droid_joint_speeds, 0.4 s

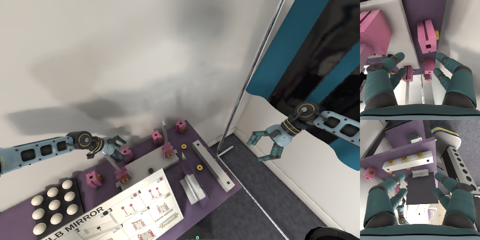R joints 47 74 -69 90 -70 73 -9, 403 -330 979, -14 49 -86, -97 -26 1, 57, tips 18 -37 131, 19 37 131, -19 36 131, -19 -36 131. L joints 63 58 -105 84 -75 28 32, 481 258 869, 23 -42 -88, 92 38 6, 59, tips 19 38 131, 19 -38 131, -19 -38 131, -19 38 131. Torso joints 854. Base. Head -2 52. Camera 129 -3 1547, 61 -3 -79, -4 -100 0

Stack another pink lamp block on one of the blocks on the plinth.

[0.00, 0.00, 0.00, 0.00, 0.00, 0.00, 0.00, 0.49, 0.000, 0.000, 0.000, 0.000, 0.000, 0.000, 0.000, 0.000, 0.000, 0.000, 0.000, 0.000, -0.14, 0.06, 0.07, -0.11, 0.20, -0.13, 0.12, 0.47, 0.000, 0.000, 0.000, 0.000, 0.000, 0.000, 0.000, 0.000, 0.000, 0.000, 0.000, 0.000, 0.000, 0.000, 0.000, 0.000, 0.00, 0.00]
